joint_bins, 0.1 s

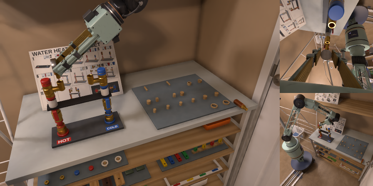R joints 13 33 95 27 101 -155, 608 17 326, -57 58 -57, -71 -70 0, 48. Torso joints 11. Base. Camera 128 -505 623, 75 35 -55, 40 -92 -4

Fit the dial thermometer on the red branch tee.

128 128 128 128 127 128 55 128 128 128 128
